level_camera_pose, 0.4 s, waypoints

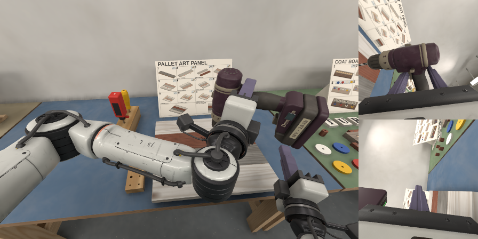R 334 367 284, 32 0 95, 0 100 0, 0. L 177 195 333, 49 1 87, 2 -100 0, 59. Base. Head 0 40. Camera 516, 0 64 76, 100 0 0
R583592321532500595500600500000 L544549333549501587502400500059 B500500500 E500500

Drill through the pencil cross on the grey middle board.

L544548333549500587501400499049
